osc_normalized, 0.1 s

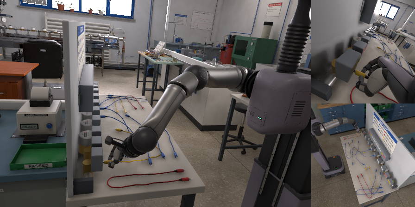R 627 -39 914, 49 -6 -87, -11 -99 0, 1, tips 13 29 90, 15 47 92, 6 38 53, -8 36 47. Base. Camera 683 585 1352, -28 -90 -32, -96 26 10

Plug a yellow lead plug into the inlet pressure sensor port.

[0.013, 0.001, 0.001, 0.000, 0.000, 0.000, 1.00, 0.000, 0.006, -0.006, 0.000, -0.006, -0.006, 0.000, 0.000, 0.000, 0.000, 0.000, 0.000, 0.000, 0.000, 0.000]
